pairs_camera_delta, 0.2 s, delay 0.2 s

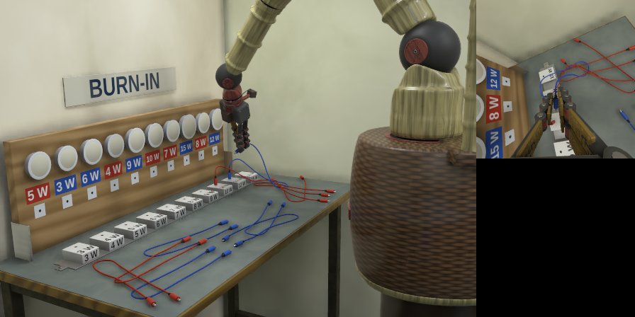R 10 -49 1874, 14 74 66, 70 40 -59, 10. Base. Camera 1309, -3 -98 -22

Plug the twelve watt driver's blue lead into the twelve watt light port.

position x=-1 y=-17 z=+74 rotation rx=+27.1 ry=+24.1 rz=+19.9 grip=-10 | base forward=+0 left=+0 turn_left=+0.0
